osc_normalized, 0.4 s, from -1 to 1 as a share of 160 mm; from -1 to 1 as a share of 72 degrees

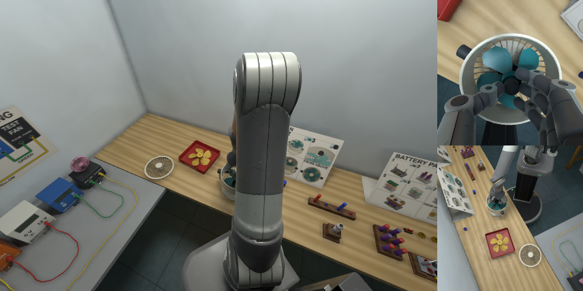R 425 -200 155, -1 -5 -100, -31 -95 5, 25, tips 0 -22 175, 30 17 176, 0 26 179, -30 17 177. Base. Head -27 46. Camera 12 121 891, 62 -31 -72, -45 -89 0

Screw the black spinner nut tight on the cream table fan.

[0.008, -0.013, 0.000, -0.002, 0.003, -0.701, 0.87, 0.000, 0.000, 0.000, 0.000, 0.000, 0.000, 0.000, 0.000, 0.000, 0.000, 0.000, 0.000, 0.000, 0.000, 0.000, 0.000, 0.000]
